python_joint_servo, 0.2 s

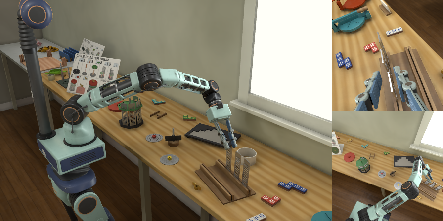R joints 46 61 44 70 94 -82 117, 554 -431 1028, -17 -69 -71, -97 24 1, 28. Torso joints 427. Base. Camera -462 -1333 1809, 54 73 -42, 80 -60 -2
arm.servo_j([0.801, 1.073, 0.773, 1.221, 1.633, -1.432, 2.048])
arm.gripper.move(0.028)
torso.move(0.427)
base.move(0.000, 0.000, 0.000)

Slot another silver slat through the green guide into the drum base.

arm.servo_j([0.797, 1.091, 0.760, 1.234, 1.618, -1.412, 2.077])
